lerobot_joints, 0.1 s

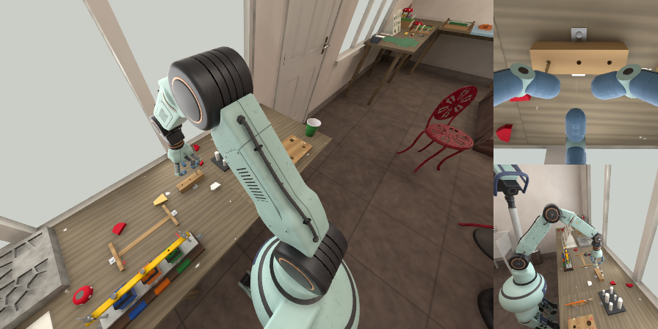R joints -2 32 94 -1 48 -58, 527 16 142, 0 0 -100, 50 87 0, 28, tips 0 -22 133, 19 11 132, -19 11 133. Torso joints 298. Base. Camera 24 155 725, 44 -45 -78, -72 -70 0
{"j1.pos": -1.8, "j2.pos": 32.2, "j3.pos": 93.5, "j4.pos": -0.5, "j5.pos": 48.0, "j6.pos": -58.0, "grip.pos": 20, "thumb_x.pos": 0.0, "thumb_y.pos": -22.1, "thumb_z.pos": 132.6, "index_x.pos": 18.9, "index_y.pos": 11.2, "index_z.pos": 132.2, "middle_x.pos": -18.9, "middle_y.pos": 10.9, "middle_z.pos": 132.7, "t1.pos": 298.4, "forward.pos": 0.0, "left.pos": 0.0, "turn_left.pos": 0.0}

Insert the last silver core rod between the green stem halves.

{"j1.pos": 1.5, "j2.pos": 35.0, "j3.pos": 88.5, "j4.pos": -0.4, "j5.pos": 50.0, "j6.pos": -61.3, "grip.pos": 20, "thumb_x.pos": 0.0, "thumb_y.pos": -22.5, "thumb_z.pos": 132.6, "index_x.pos": 19.0, "index_y.pos": 11.2, "index_z.pos": 132.2, "middle_x.pos": -19.0, "middle_y.pos": 10.9, "middle_z.pos": 132.7, "t1.pos": 298.4, "forward.pos": 0.0, "left.pos": -0.1, "turn_left.pos": 0.0}
